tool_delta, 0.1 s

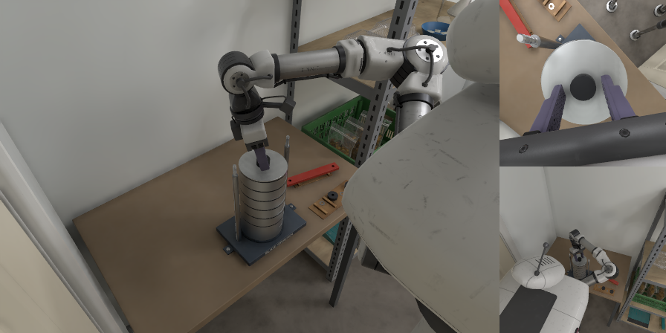R 21 542 614, 23 97 1, 12 -1 -99, 48. Base. Camera 809, -1 68 73, 100 2 0

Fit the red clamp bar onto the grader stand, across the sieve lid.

R495494485499503503500 B500500500
